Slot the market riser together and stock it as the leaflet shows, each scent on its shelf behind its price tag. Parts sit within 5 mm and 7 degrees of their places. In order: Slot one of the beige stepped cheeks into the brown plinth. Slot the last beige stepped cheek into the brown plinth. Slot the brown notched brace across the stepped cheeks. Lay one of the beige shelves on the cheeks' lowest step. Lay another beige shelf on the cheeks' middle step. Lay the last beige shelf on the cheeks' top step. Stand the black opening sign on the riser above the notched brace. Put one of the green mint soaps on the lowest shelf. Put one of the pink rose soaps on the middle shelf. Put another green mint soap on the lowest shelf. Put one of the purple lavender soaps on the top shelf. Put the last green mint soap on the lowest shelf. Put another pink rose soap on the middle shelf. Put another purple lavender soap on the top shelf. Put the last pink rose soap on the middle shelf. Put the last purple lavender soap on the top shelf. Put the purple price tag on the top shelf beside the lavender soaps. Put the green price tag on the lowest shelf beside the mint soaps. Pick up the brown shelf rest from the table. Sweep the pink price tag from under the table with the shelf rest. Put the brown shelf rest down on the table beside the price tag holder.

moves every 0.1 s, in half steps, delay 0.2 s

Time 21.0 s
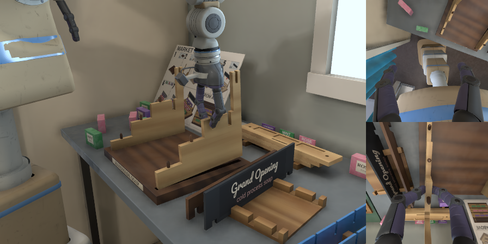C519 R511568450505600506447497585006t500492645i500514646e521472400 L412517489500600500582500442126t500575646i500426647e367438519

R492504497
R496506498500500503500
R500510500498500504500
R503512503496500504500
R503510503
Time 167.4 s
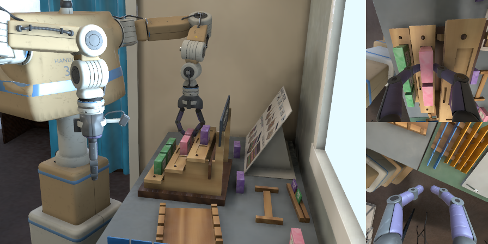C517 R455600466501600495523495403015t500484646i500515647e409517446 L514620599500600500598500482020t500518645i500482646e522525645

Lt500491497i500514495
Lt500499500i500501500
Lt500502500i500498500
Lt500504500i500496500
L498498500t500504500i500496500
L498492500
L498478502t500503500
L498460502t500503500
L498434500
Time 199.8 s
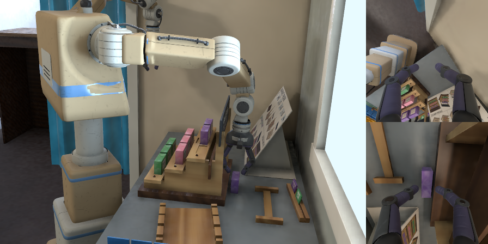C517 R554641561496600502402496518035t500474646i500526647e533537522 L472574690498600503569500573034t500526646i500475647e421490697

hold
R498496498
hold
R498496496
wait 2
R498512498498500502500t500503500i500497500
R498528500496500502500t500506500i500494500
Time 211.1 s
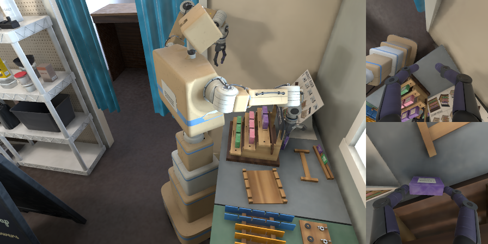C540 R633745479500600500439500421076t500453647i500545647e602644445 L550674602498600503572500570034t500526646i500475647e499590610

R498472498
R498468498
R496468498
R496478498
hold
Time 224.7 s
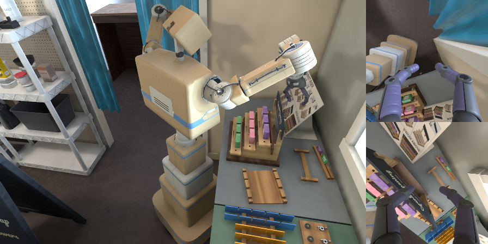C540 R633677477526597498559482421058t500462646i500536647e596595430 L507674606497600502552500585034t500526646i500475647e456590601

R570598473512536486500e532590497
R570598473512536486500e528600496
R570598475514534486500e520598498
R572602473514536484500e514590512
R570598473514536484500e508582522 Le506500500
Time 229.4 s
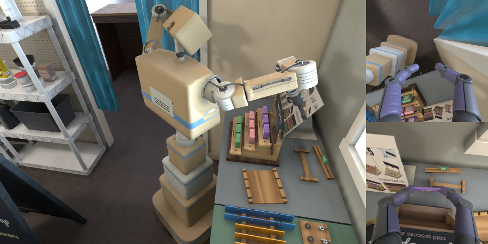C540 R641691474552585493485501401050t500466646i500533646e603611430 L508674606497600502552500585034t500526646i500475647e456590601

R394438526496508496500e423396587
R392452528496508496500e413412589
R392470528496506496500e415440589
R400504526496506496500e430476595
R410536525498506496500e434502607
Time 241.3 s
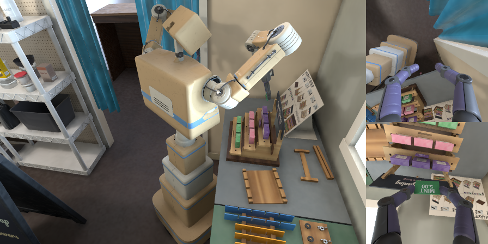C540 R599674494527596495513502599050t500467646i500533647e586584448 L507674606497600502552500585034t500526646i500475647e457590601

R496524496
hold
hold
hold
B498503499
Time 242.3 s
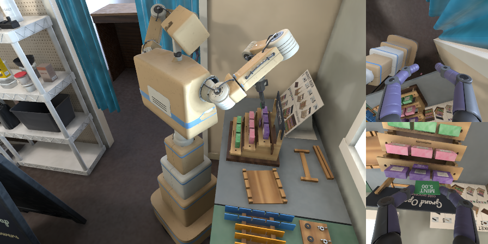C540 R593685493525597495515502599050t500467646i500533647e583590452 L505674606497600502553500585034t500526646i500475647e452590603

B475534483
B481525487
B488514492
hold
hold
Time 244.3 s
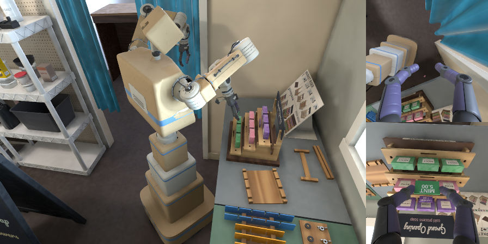C540 R562708495541590490522501597050t500467646i500533647e556605476 L489674611497600502559500581034t500526646i500475647e438590611

R492554498
R498528498502500498500
hold
hold
hold
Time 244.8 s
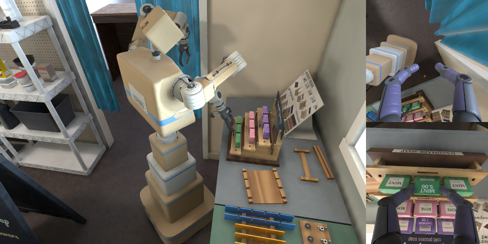C540 R558728496549587489523500597050t500467646i500533647e551624489 L489674611497600502559500581034t500526646i500475647e438590611

R502508496
R504520494500498502500
R502524496
R500524496e508530496
R500518498502500500500e512528490
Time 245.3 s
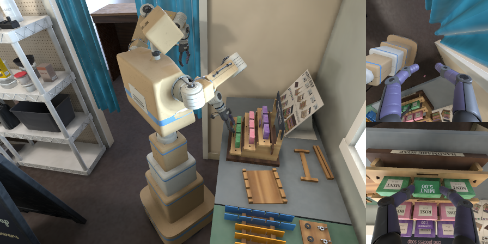C540 R559730495549587489522500598050t500467646i500533647e551626489 L489674611497600502559500581034t500526646i500475647e438590611

R498510498e508518492
R498506496e506514494
R500506498e502508498
R500506498e498508500
R498504498
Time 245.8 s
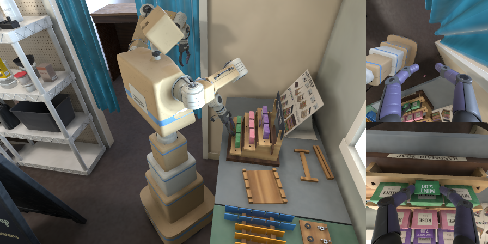C540 R559735495548587490522500598050t500467646i500533647e553632488 L489674611497600502559500581034t500526646i500475647e438590611

R498502496
hold
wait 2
R498500498
R500502498
R500502498
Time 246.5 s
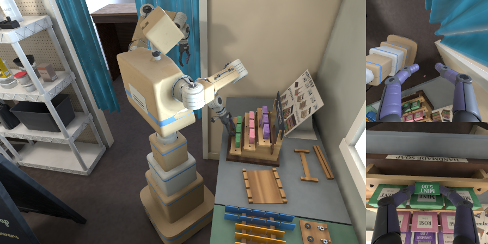C540 R559736495548587490522499598050t500467646i500533647e553633488 L489674611497600502559500581034t500526646i500475647e438590611

hold
hold
hold
R500502498t500506499i500491498 L500496480500516500500
R500506498t500501500i500499500 L501496462498536500500
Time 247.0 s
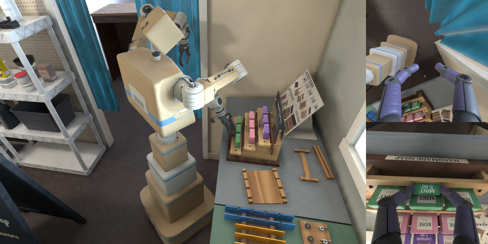C540 R559737496548587490522500598050t500467646i500533647e553634488 L489674611497600502559500581034t500526646i500475647e438590611

Rt500498500i500502500 L503496444498556500500
Rt500496500i500504500 L501496434498570500500
Rt500494500i500506500 L501496434498580500500
R498494498t500494500i500507500 L501498444496586500500e512484486
R498474498t500497500 L501498462496584500500
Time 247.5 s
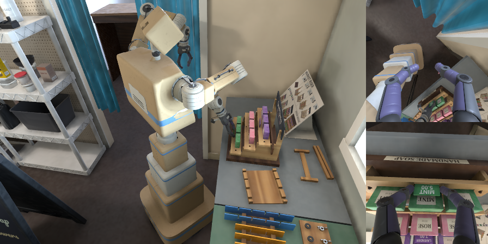C540 R559738496548587490522500598055t500464646i500535647e553635488 L490674599498600502589500545034t500526646i500475647e439588609

R500448496500498500500i500502500 L500496474498586500500
R506424496498494502500i500499500 L498496482498586500500
R514406494498488506500 L498496486498586500500
R530394490496476510500 L498496488498586500500e502494492
R544388487494464512500 L500496488498584500500e502492490
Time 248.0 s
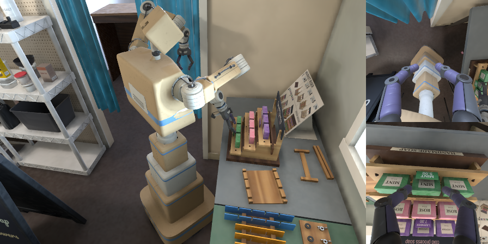C540 R560725496547588491518500598064t500459646i500540647e554626486 L490674591499600501594501466034t500526646i500475647e441585607

R550384485494456514500 L500496488500582500500e502494492
R550386485494454514500 L498498488500576500500e504496494
R550382487494454512500 L498498492500564500500e504496496
R550386487496454512500 L498496494498544500500e502498498
R548390489498454510500 L498496496498524500500
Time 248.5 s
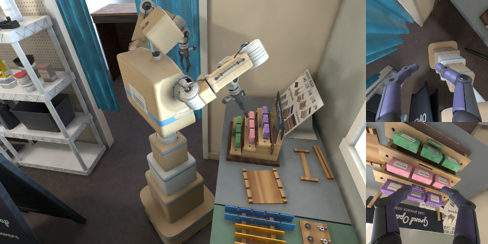C540 R572695493538592502482505598064t500459646i500540647e562599457 L490674589500600501545501411034t500526646i500475647e441583605

R542406489498460506500e481472422
R532444491498470504500e489486456
R520486494498480502500
R510502498
R502502498500498500500
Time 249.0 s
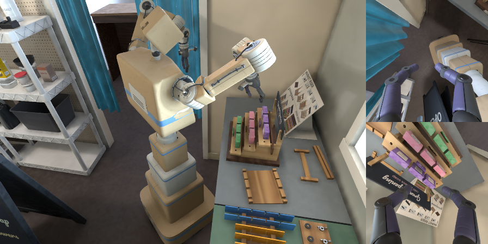C540 R583674490529595513448504585064t500459646i500540647e559589431 L490673588500600500531500405034t500526646i500475647e441583604

hold
hold
R496496500
hold
R496496502
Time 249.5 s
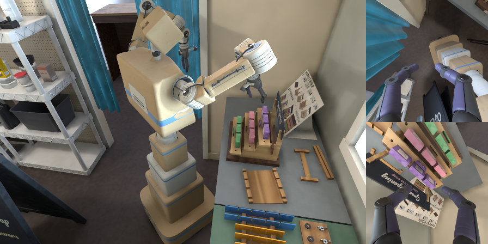C540 R584674490528595513446504584064t500459646i500540647e560590430 L490674588500600500531500405034t500526646i500475647e441583604

R494496504 L496500500
hold
hold
hold
B501499500
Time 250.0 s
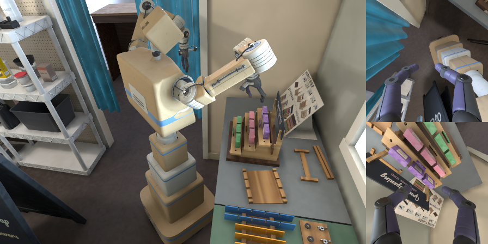C540 R584674491528595513446504584064t500459646i500540647e560590431 L490674588500600500531500405034t500526646i500475647e440583604

B506493499
B515482499
B525472498
L510496494502500500500 B531465497
B534460497
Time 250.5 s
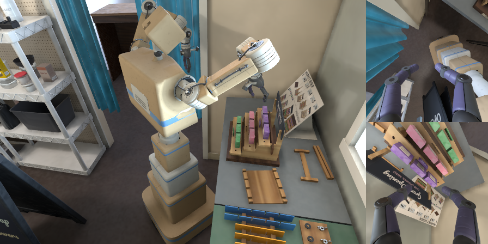C540 R589673489529595513446505584064t500459646i500540647e564590429 L496674587500600499531499405034t500526646i500475647e446583603

L496498498 B536458497
B533462497
B527468498
B521476499
B512487499
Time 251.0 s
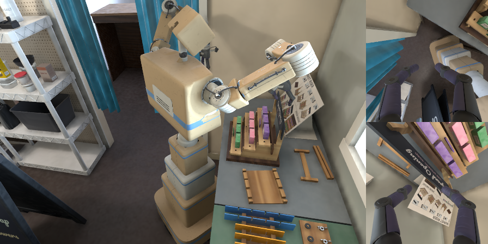C540 R618674480528595513447504585064t500459646i500540647e590590421 L526674579500600500530500404034t500526646i500475647e473583596

hold
hold
hold
hold
hold
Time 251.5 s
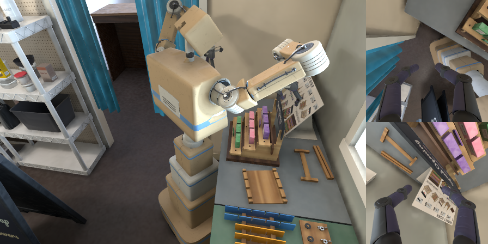C540 R622674478529595513447504585064t500459646i500540647e598590418 L530674577500600500529500404034t500526646i500475647e481583594

hold
hold
hold
hold
R498494500t500499500i500501500
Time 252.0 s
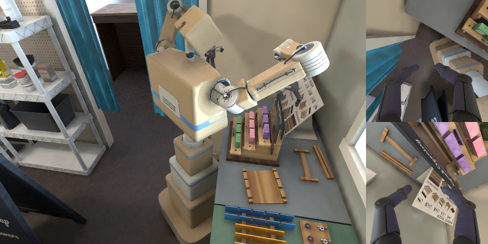C540 R623674478528595513447504585064t500459646i500540647e598590418 L531674577500600500529500404034t500526646i500475647e482583594

R498478498t500487500i500513500
R502466496500496500500
R518486490500484502500
R534520483502474504500
R542560479502470502500e533562467
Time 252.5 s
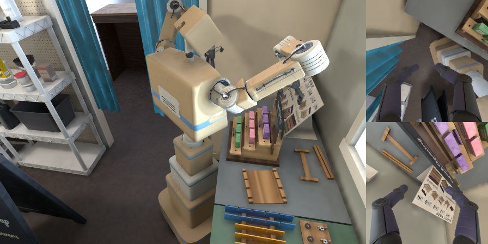C540 R624670478528595514445504583085t500449646i500550647e597589417 L531674577500600500529500404034t500526646i500475647e481583594

R542592477502468500500e541586469
R540606477504468500500e534588473
R540606479504468500500e526586474
R540608479504468498500e520582480
R538606481506470498500e516578492
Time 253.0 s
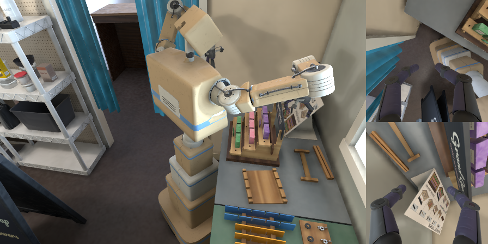C540 R636692473519596522423501564089t500447646i500552647e604605409 L531674577500600500529500404034t500526646i500475647e481583594

R538608479506470498500e512576494
R538606479506470496500e510574504
R540606479506468496500e512570518
R540608481508468496500e508576528
R530600486508476496500e505576534
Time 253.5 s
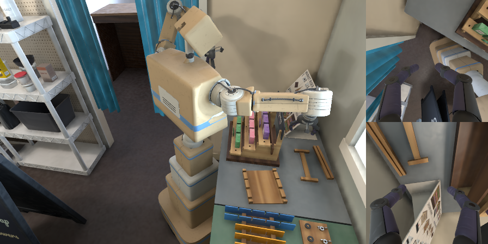C540 R647722467512594531408499538089t500447646i500552647e609626406 L531674577500600500529500404034t500526646i500475647e481583594

R520594488504484496500
R510570494502490496500
R502548500502496496500
R498524502
hold
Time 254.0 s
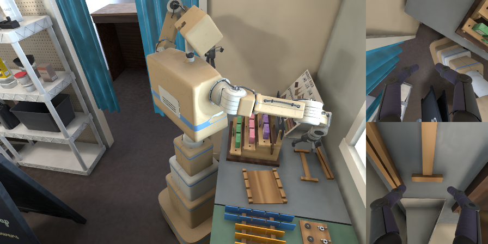C540 R654746464507593536402499521089t500447646i500552647e610644415 L531674577500600500529500404034t500526646i500475647e481583594

hold
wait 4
R498496500
hold
hold
R494508500500498500500
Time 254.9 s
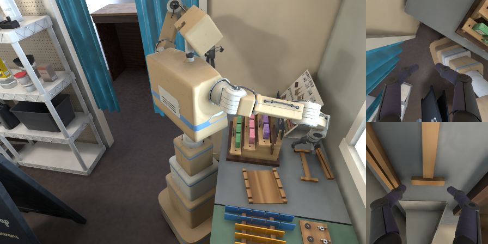C540 R654748464508593537402500522089t500447646i500552647e609647416 L531674577500600500529500404034t500526646i500475647e481583594

R494518500500496500500
R496524500
R496522500
R496512500500500500500
hold
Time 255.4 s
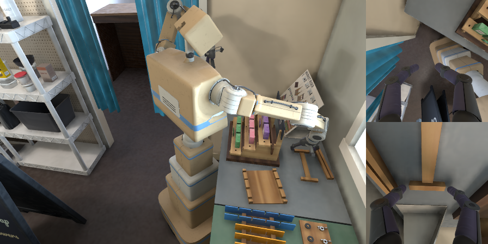C540 R654753464507593537402499520089t500447646i500552647e609650418 L531674577500600500529500404034t500526646i500475647e481583594

hold
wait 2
R496498500t500508500i500495500
hold
hold
Rt500502500i500495500
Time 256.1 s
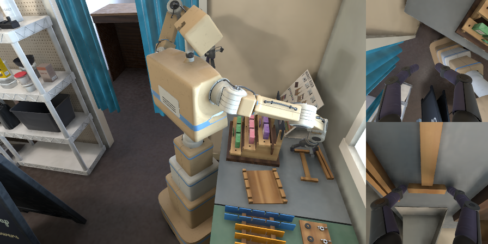C540 R654754464507593537402499520085t500450646i500551647e608652419 L531674577500600500529500404034t500526646i500475647e481583594

Ri500495500
hold
Rt500499500
R498496498t500506500i500487500
R498484498498500500500t500513499i500478498
R498466498496500500500t500516499i500476497
R496446494494500502500t500519498i500476496
R494434490490500502500t500519498i500476496
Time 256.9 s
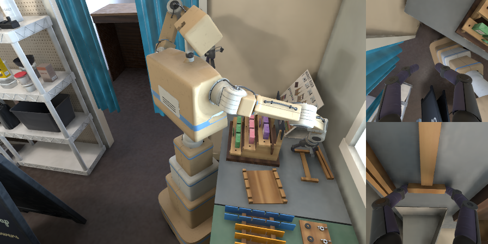C540 R654753464507593536402499520075t500453646i500545647e609651419 L531674577500600500529500404034t500526646i500475647e481583594

R492422484486500502500
R490418476486500504500
R491416468486500506500
R489420462484500506500
R487424454484500504500
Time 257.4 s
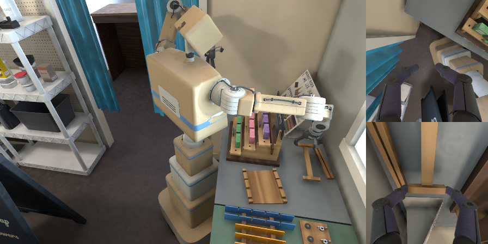C540 R653736460506596527402500520074t500454646i500544647e610637413 L531674577500600500529500404034t500526646i500475647e481583594

R487428448484500504500e494466480
R485436444486498504500e492476478
R483440440486498506500e492476482
R483448434484500506500e490472480
R481454430484500504500
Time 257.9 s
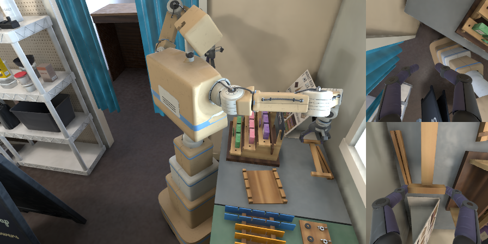C540 R650717446503599515402500520074t500454646i500544647e608625405 L531674577500600500529500404034t500526646i500475647e482583594

R481462432484500504500
R483470434486500504500
R485476440488500504500
R485484448488500504500
R487488454490500502500
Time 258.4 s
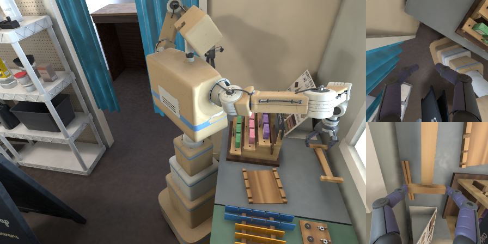C540 R647707428500600502402500520074t500454646i500544647e604620397 L531674577500600500529500404034t500526646i500475647e481583594

R489492458492500502500
R489494462492500502500
R488492470492500500500e498492498
R490482480
R494468490498500500500
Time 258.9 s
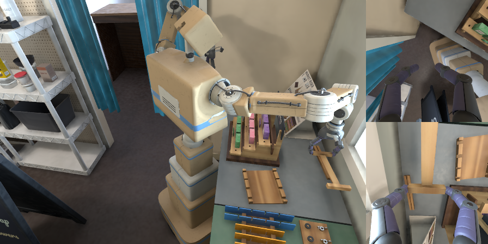C540 R644705415498600494402499520074t500454646i500544647e602619392 L531674577500600500529500404034t500526646i500475647e481583594

R496454496
R496444500
R496448502
R496460500
R498478500
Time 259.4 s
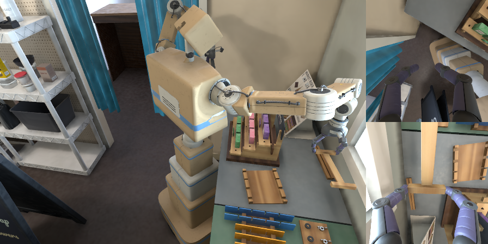C540 R643696411498600493402500520074t500454646i500544647e600614391 L531674577500600500529500404034t500526646i500475647e481583594

R498490500
hold
R496496500498500500500
hold
Rt500516499i500477497 L498498500500498500500
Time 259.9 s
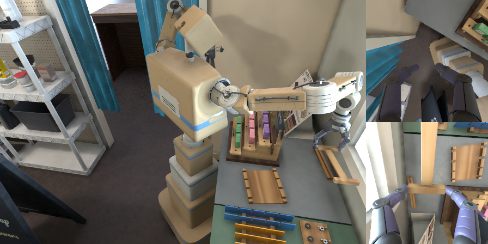C540 R643691411498600492402500520074t500454646i500544647e599610392 L531674577500600500529500404034t500526646i500475647e482583594

Rt500514499i500479498 L502496490500484500500
R498494500t500513499i500481498 L510494478500466500500
R498492500t500512499i500483498 L517490468500446500500
R496492500 L523488460500430500500
R496492500t500511499i500484498 L525488454500420500500
